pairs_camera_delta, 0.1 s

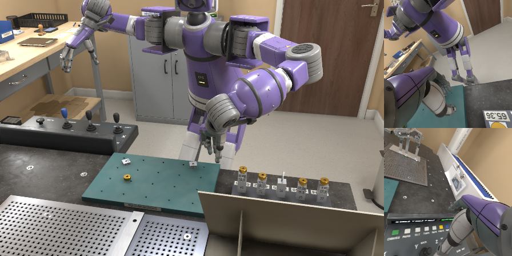R -403 -229 1294, 1 88 48, -73 33 -59, 96, tips 15 -12 123, 21 106 124, 4 106 125, -13 107 122. L 70 79 1066, 2 88 48, 23 46 -85, 32, tips 15 -23 124, 24 -70 125, 6 -70 125, -10 -40 66. Camera 695, -1 -87 -48

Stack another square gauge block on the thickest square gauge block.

R: position x=+0 y=+1 z=+1 rotation rx=+0.1 ry=+0.0 rz=+0.0 | L: position x=-34 y=+6 z=+40 rotation rx=+0.5 ry=+3.5 rz=+2.4 grip=-1 thumb thumb_x=+0 thumb_y=+0 thumb_z=+0 index index_x=+0 index_y=+0 index_z=+0 middle middle_x=-1 middle_y=+1 middle_z=+0 ring ring_x=+0 ring_y=+0 ring_z=+0
